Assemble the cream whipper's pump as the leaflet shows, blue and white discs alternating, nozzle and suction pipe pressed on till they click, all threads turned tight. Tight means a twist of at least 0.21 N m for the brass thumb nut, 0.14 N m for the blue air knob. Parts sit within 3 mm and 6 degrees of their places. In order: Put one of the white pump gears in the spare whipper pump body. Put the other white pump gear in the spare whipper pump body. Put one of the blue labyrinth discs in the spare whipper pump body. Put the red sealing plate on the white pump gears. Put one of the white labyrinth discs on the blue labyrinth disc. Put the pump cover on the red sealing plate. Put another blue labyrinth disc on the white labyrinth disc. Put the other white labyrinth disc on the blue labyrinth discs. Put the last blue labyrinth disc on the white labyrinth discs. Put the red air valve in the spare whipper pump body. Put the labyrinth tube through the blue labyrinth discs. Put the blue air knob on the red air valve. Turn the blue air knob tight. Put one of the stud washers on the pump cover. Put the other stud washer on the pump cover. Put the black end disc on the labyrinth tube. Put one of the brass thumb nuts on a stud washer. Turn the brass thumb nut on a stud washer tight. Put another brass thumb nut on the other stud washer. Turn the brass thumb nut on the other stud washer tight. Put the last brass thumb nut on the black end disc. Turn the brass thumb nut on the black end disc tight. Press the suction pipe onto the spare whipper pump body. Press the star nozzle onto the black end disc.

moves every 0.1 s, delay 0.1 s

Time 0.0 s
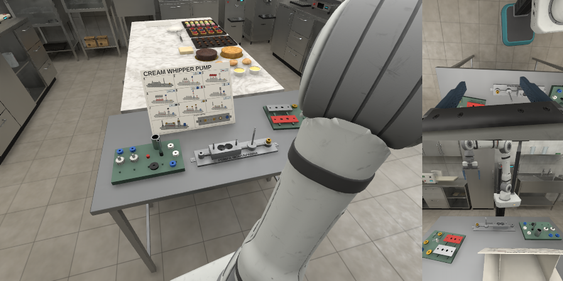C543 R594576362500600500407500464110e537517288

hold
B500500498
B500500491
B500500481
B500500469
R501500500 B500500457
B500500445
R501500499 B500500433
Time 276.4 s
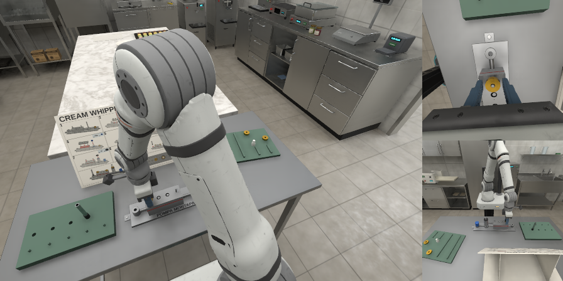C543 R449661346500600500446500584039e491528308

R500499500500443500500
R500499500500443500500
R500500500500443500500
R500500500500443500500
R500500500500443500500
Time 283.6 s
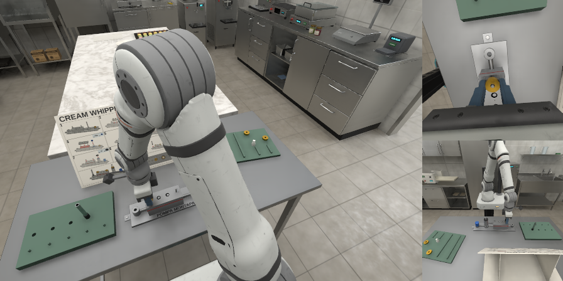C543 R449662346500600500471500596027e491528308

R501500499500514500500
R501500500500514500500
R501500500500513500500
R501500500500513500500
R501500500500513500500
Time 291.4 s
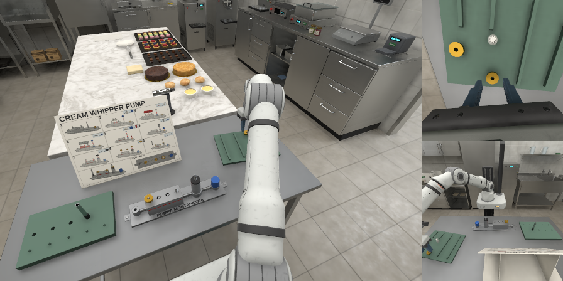C543 R550669450500600500407500463042e539573365

R500514498
R500510499
R500506500
R500502500
hold
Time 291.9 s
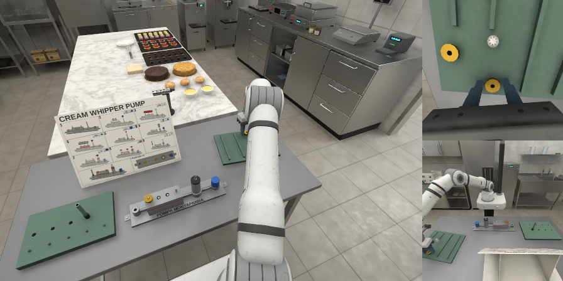C543 R550675449500600500407500463042e539575366

R500499500500500500480
hold
hold
hold
hold
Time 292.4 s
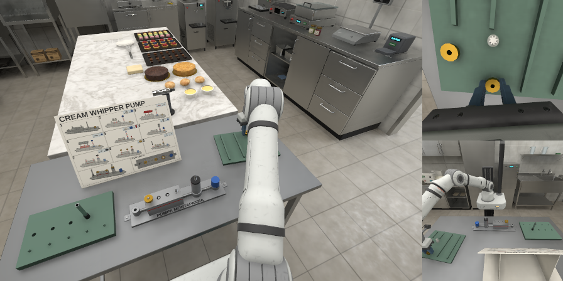C543 R550675449500600500407500463027e539575366

hold
R500499499500500500493
R500499499500500500504
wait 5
R500494500
R498488498
R487483489501499500500
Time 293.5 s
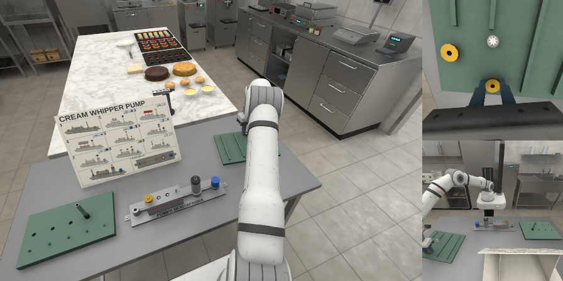C543 R550673449500600500407500463027e539574365

R474482478500497500500
R464483470500494500500
R460488466500492500500
R459491465500492500500
R459492464499493500500
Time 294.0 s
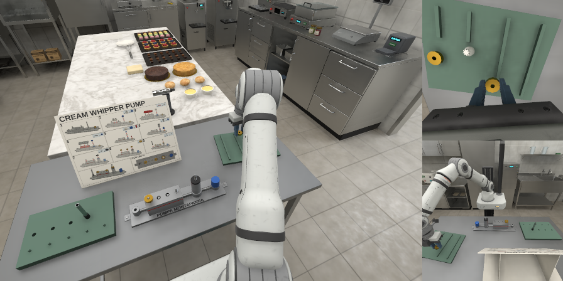C543 R534666436500600501411500455027e530556355

R459492464499493500500
R460492464499493500500
R461491462500493500500
R462492461500493501500
R463492460500492501500
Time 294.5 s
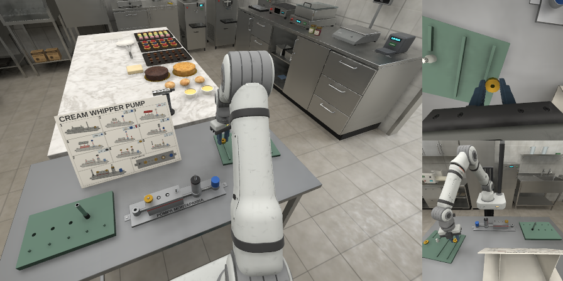C543 R513662417500600501417501444027e519542343

R465492459499492500500
R466492458499493500500
R468492457500493500500
R470492455500493500500
R471492454499493501500
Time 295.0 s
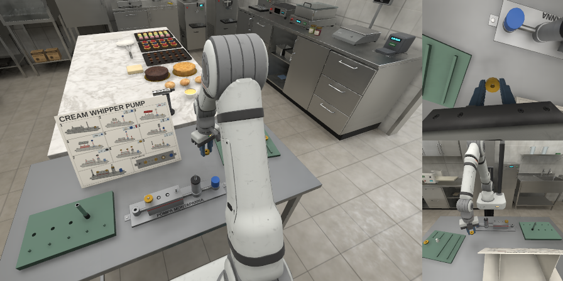C543 R496658395500600501426501433027e512532329

R472492454499493501500
R473492454499493500500
R473492452500492500500
R474492453500492500500
R475494455499492500500
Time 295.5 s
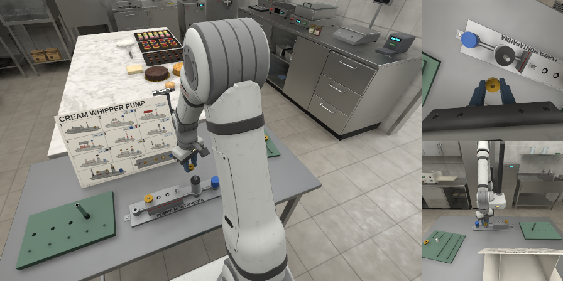C543 R481654371500600501435501424027e508524313

R477497459499493500500
R483501469
R490505481
R496507493
R498508498
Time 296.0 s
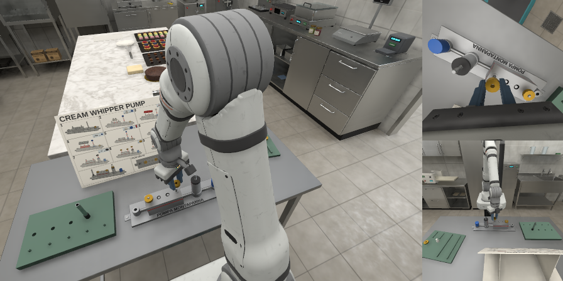C543 R472654355500600500441500419027e505523307

R499505500
R500502500
hold
hold
R500500500
R500502500
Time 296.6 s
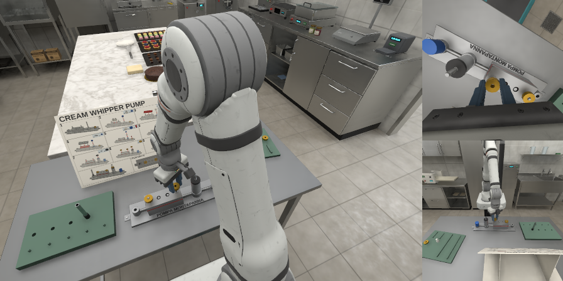C543 R472656355500600500441500419027e505523307

R501504500
R500505501
R500505501
R500505500
R500505499
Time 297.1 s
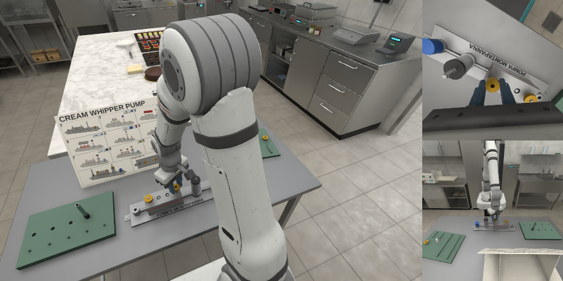C543 R472658355500600500441500419027e503524309

R500505500
R500505500
hold
hold
R500501500500512501506
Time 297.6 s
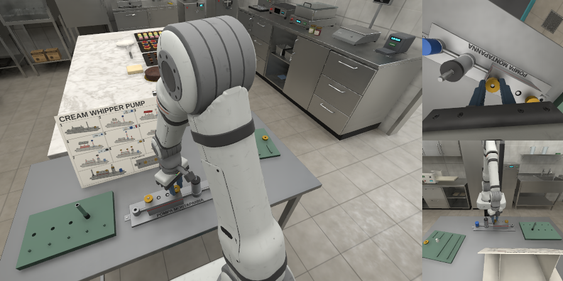C543 R472660355500600500441500419027e502525311

R500501500500527501500
R500501500500541500500
R500501500500550500500
R501501500500555501500
R501501500500556501500
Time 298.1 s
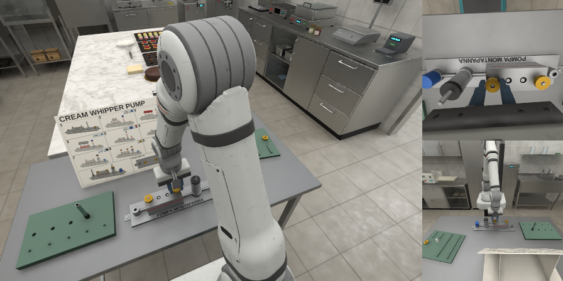C543 R472660355500600500403500478027e503525311

R501501500500555500500
R501501500500555500500
R501501500500556500500
R501501500500556500500
R501501500500556501500
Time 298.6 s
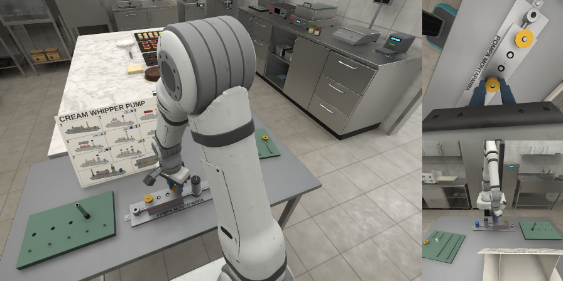C543 R472660355500600500427500569027e503525311

R501501500500555501500
R501501500500555500500
R501501499500556500500
R502501499500556500500
R502501499500554500500
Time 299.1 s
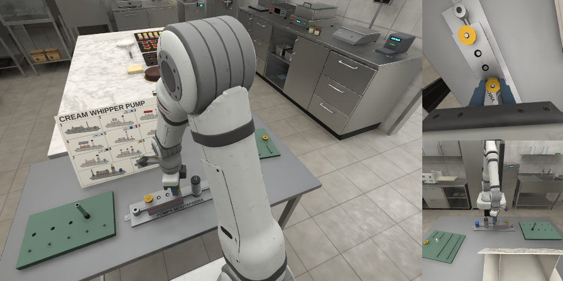C543 R472660355500600500517500599027e503525310

R502501499500545500500
R502501499500533500512
R501501499500520500500
R501500499500508500500
R500499500500490500500
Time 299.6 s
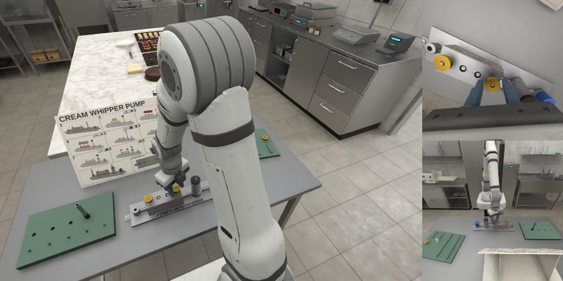C543 R472660355500600500563500578039e502525311

R500499500500473500500
R500500500500458500500
R500500500500449500500
R500500500500444500500
R500500500500443500500
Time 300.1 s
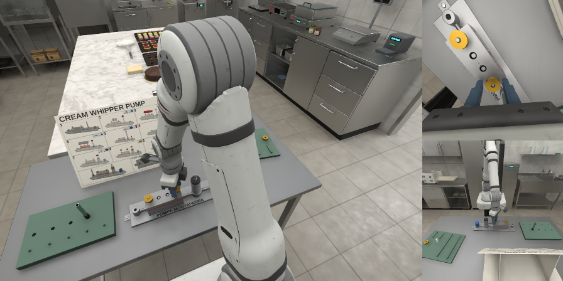C543 R472660355500600500494500600039e503525311

R500500500500443500500
R500500500500443500500
R500500500500443499500
R500500500500443499500
R500500500500443500500
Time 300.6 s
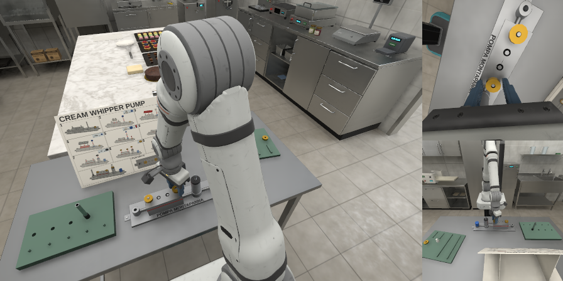C543 R472661355500600500412500547039e502525311

R500499500500443500500
R500499500500443500500
R500500500500443500500
R500500500500444500500
R500500500500444500500
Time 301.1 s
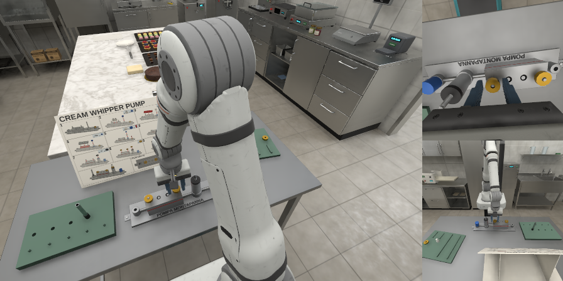C543 R472660355500600500414500450039e503525311

R500500500500443500500
R500500500500443500500
R500500500501443500500
R500500500501443500500
R500500499500443500500
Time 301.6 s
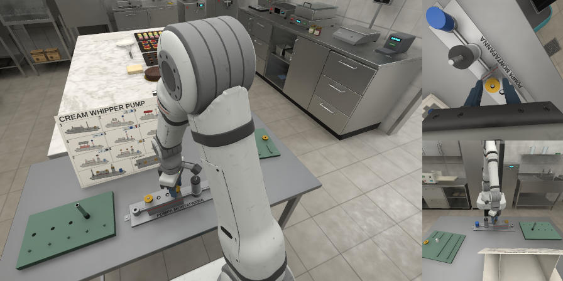C543 R472661355500600500498500400039e503525311

R500499500500443499500
R501499500500443500500
R500500500500443500500
R500500500500443500500
R500500500501443500500
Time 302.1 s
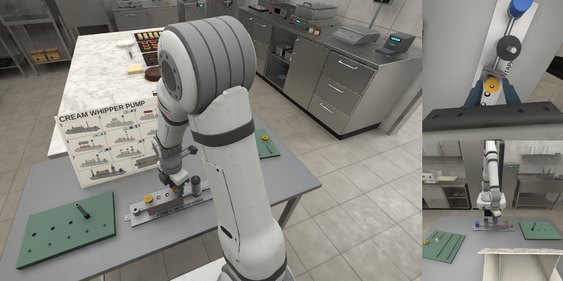C543 R472660355500600500584500446039e502525311

R500500500501443500500
R500500500500445500500
R500500500500455500500
R500500500500467500485
R501499499500480500500
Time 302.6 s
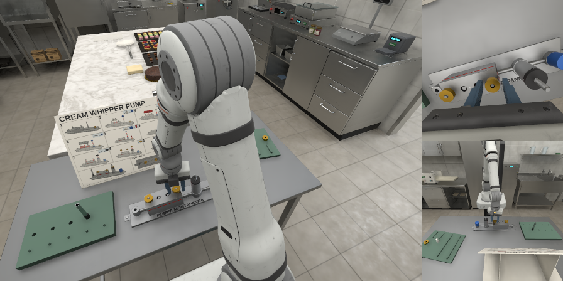C543 R472661355500600500596500528039e503525311

R500499500500490500500
R500500500
hold
hold
R501500500500500500496
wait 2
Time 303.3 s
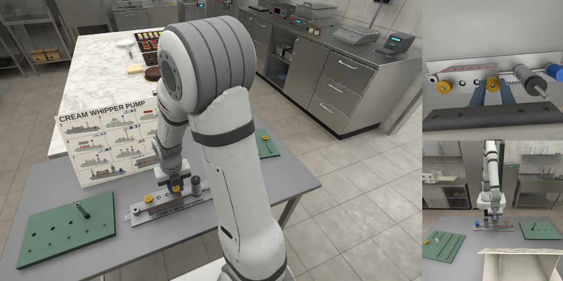C543 R472660355500600500593500537027e503525311

R501500500500514500500
R501500500500529500500
R501500500500543500500
R501500500500552500500
R501500500500557500500
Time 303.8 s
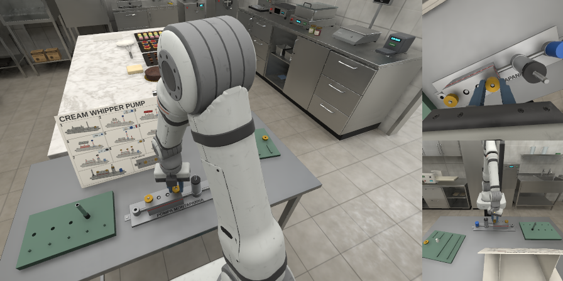C543 R472660355500600500599500483027e503525311

R501500500500558500500
R501500500500558500500
R501500500500558500500
R502500500500558500500
R502500500500558501500
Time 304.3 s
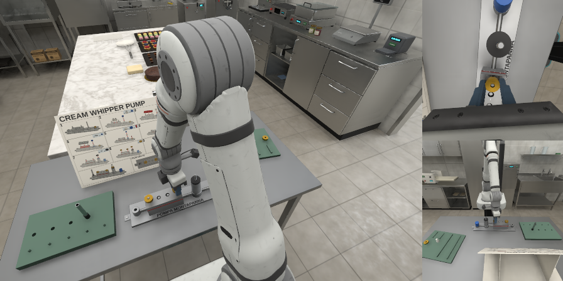C543 R472660355500600500537500407027e503525311

R502500500500558501500
R502500499500558500500
R502500499499558500500
R502500499499558500500
R502500499499558500500
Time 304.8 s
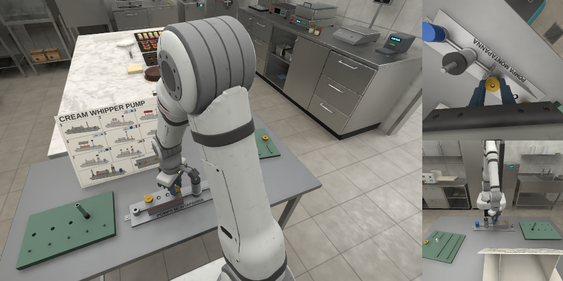C543 R472660355500600501440500420027e503525311

R502500499499558500500
R501500498499558500500
R501500498499558500500
R501500498499558500500
R501500498499558501500
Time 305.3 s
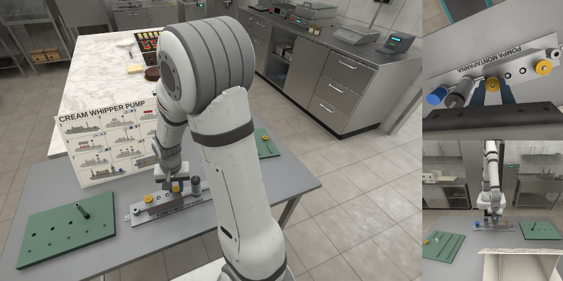C543 R472661355500600501400500510027e502525311

R501500498500558501500
R501500498500558501500
R500500498500558500500
R500500498499558500500
R500500499500558501500
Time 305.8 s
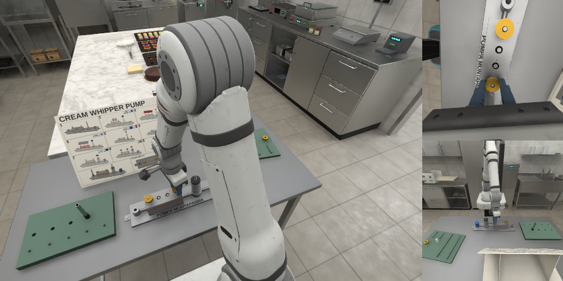C543 R472661355500600500457500590027e502525311

R500500499500558501500
R500500499500558501500
R500500499500556500500
R500500499500546500500
R500500499500534501512
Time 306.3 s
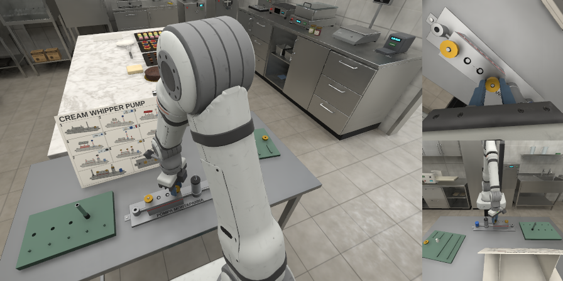C543 R472661355500600500550500587027e502525311

R500500500500520500500
hold
R500500500500490500500
R500500500500473500500
R500500500500458500500
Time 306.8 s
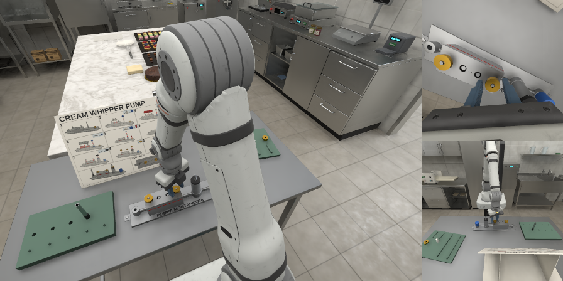C543 R472661355500600500551499586039e502525311

R500500500500449500500
R500500500500444500500
R500499500500443500500
R500499500500443500500
R500500500500443500500
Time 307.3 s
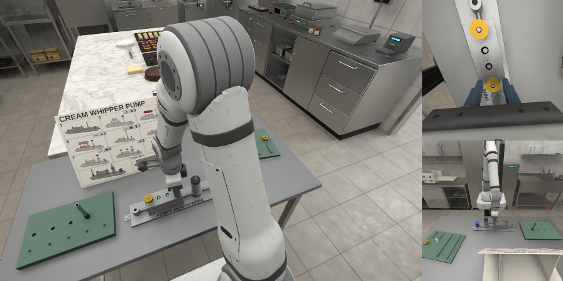C543 R472661355500600500457500590039e502525311

R500500500500443500500
R500500500500443499500
R500500500500443499500
R500500499500443500500
R500500500500443500500
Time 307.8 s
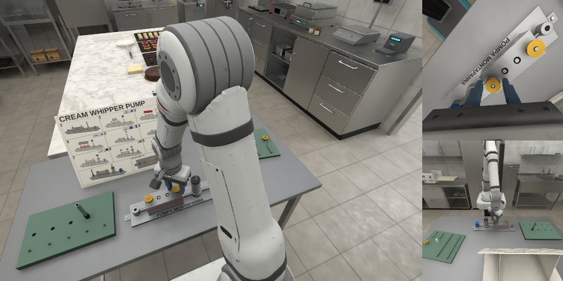C543 R472661355500600500401500510039e502525311

R501499500500443500500
R500500500500443500500
R500500500500444500500
R500500500500443500500
R500499500500443500500
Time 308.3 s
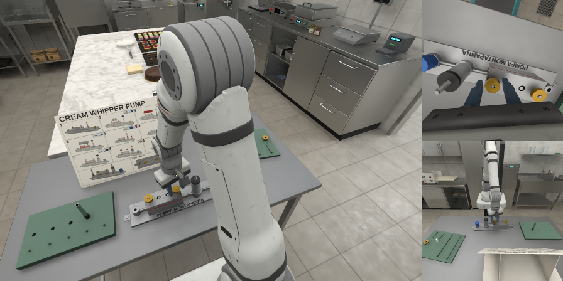C543 R472661355500600500439500421039e502525311

R500500500501443500500
R500500500501443500500
R500500500500443499500
R500499500500443499500
R500500500500443500500
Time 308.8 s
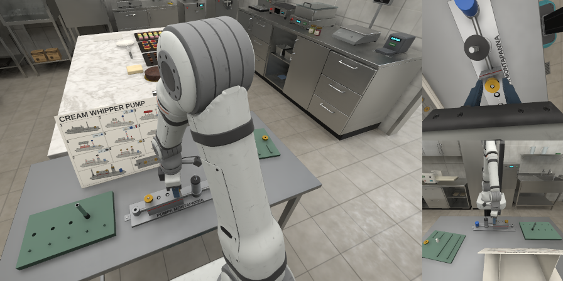C543 R472661355500600500536500407039e502525311

R500500500500443500500
R500500500500443500500
R500500500500443500500
R500500500500444500500
R501500500500445500500
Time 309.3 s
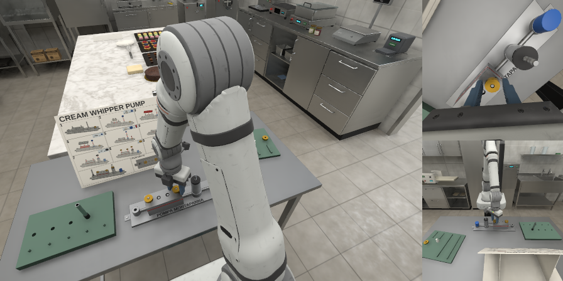C543 R472661355500600500598500482039e502525311

R500500500500454500500
R500499499500467500485
R500499500500481500500
R500500500500490501500
hold
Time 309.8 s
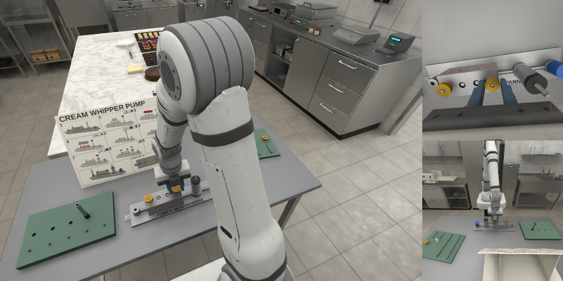C543 R472661355500600500594500534029e502525311

hold
hold
R501500500500500500494
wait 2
R501500500500514500500
R501500500500529500500
R501500500500543500500
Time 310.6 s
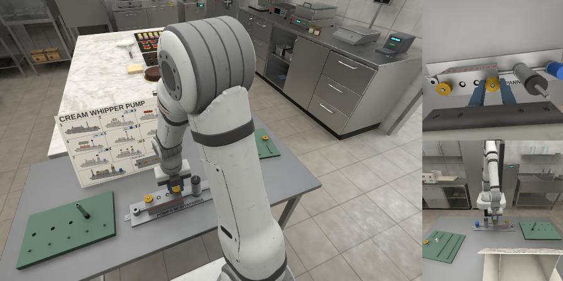C543 R472661355500600500597500523028e503525311

R501500500500552500500
R501500500500557500500
R501500500500558500500
R501500500500558500500
R501500500500558500500
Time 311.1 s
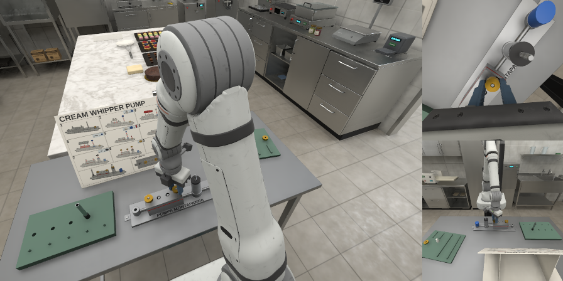C543 R472661355500600500577500436028e503525311

R501500500499558500500
R501500499499558500500
R501500499500557500500
R501500499500557500500
R501500499500557500500
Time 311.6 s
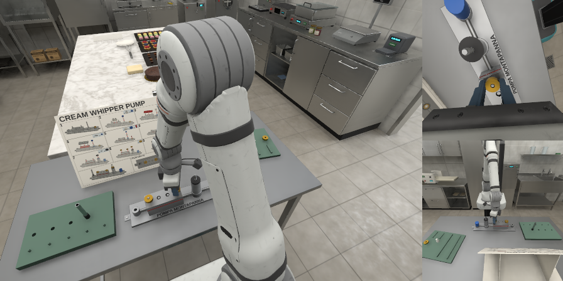C543 R472661355500600500484500401027e502525311

R501500499500555500500
R501500499499542500500
R501500499500528500500
R501500499500520500500
R501500499500519501500
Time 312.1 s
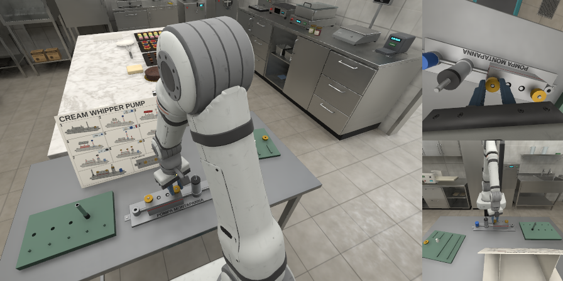C543 R472661355500600501421501439027e502525311

R501500499500519500500
R501500499499521500500
R501500499499533500500
R501500499500547500500
R501500499500555501500
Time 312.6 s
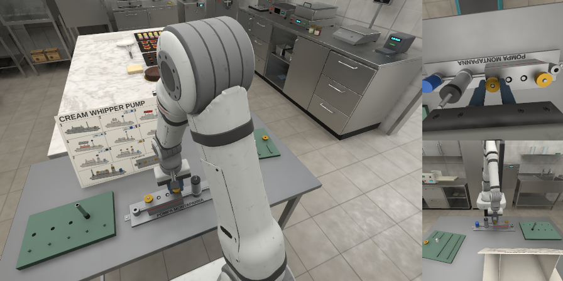C543 R472661355500600500402500482027e502525311

R501500499500557501500
R501500499500557500500
R501500499500557500500
R501500499500557501500
R501500499500555501500
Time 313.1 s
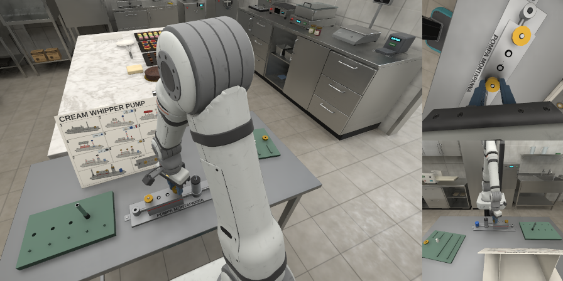C543 R472661355500600500433500574027e502525311

R501500499500542501500
R501500499500528500500
R501500499500521500500
R501500499500519500500
R501500499500519500500
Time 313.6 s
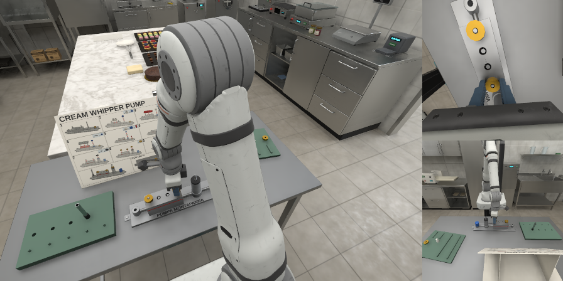C543 R472661355500600500488500599027e502525311

R501500499500521500500
R501500499500534500500
R501500499500546500500
R501500499500544500500
R501500499500533500512
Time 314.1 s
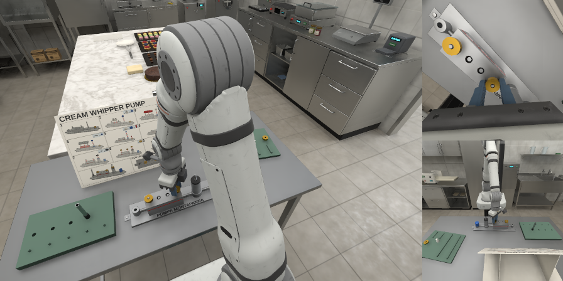C543 R472661355500600501546499589027e502525311

R501500499500519500500
hold
R500500500500490500500
R499500500500473500500
R500500500500458500500
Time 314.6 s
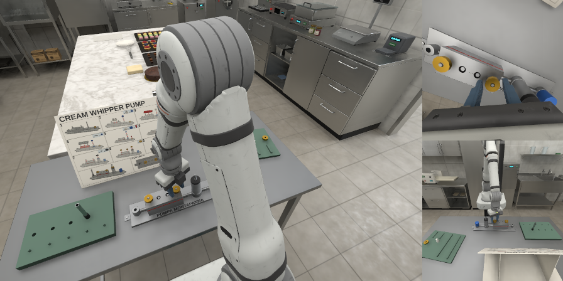C543 R472661355500600500557499582039e502525311

R500500500500449500500
R500500500500444500500
R500500500500443500500
R500499500500443500500
R500499500500443500500
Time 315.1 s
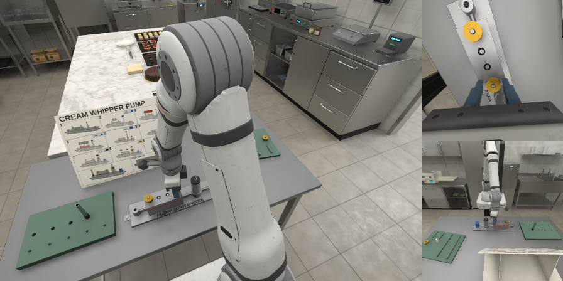C543 R472661355500600500467499594039e502525311

R500500500500443500500
R500500500500443499500
R500500500500443499500
R500500500500443500500
R500500500500443500500
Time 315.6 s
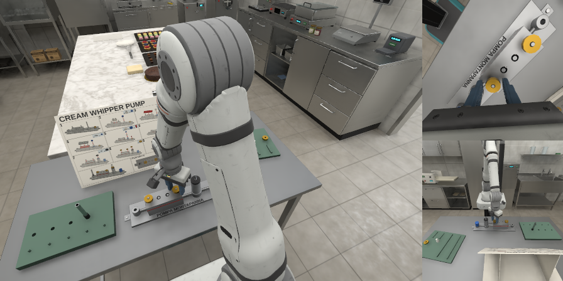C543 R472661355500600500402500521039e502525311

R500500500500443500500
R500500500500443500500
R500500500500444500500
R500499500500444500500
R500499500500443499500
